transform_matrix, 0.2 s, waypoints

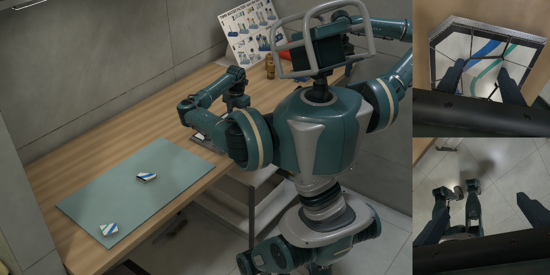R 293 -253 265, 0 0 -100, 0 -100 0, 110. L 521 30 32, 0 0 -100, -90 -43 0, 56. Base. Camera -832 646 1033, 76 -27 -59, -37 -93 -6
right matrix: 1.000 -0.001 0.000 0.293 -0.001 -1.000 0.000 -0.253 0.000 0.000 -1.000 0.265; gripper: 0.110
left matrix: 0.426 -0.905 0.000 0.521 -0.905 -0.426 0.000 0.030 0.000 0.000 -1.000 0.032; gripper: 0.056
base: 0.000 0.000 0.000

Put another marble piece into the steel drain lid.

left matrix: 0.434 -0.901 0.000 0.520 -0.901 -0.434 0.000 0.030 0.000 0.000 -1.000 0.032; gripper: 0.071
